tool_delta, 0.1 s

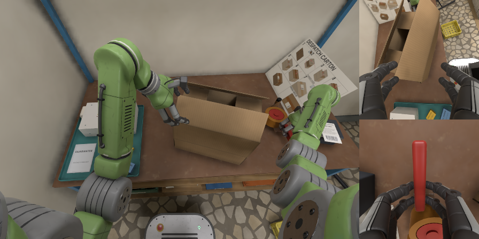R 539 713 423, 0 100 -1, -100 0 -7, 15, tips 18 -14 146, 18 17 146, -18 17 147, -18 -15 146. L 5 422 345, 52 83 21, -3 26 -96, 90, tips 18 53 146, 18 -53 147, -18 -53 146, -18 53 147. Base. Head 0 55. Camera 783, 0 82 57, 100 0 0

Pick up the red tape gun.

R500500471499499500485t500524488i500466482m500467482r500530483 L500501499500500500499t501500501i500500500m500500500r500500500 B500500500
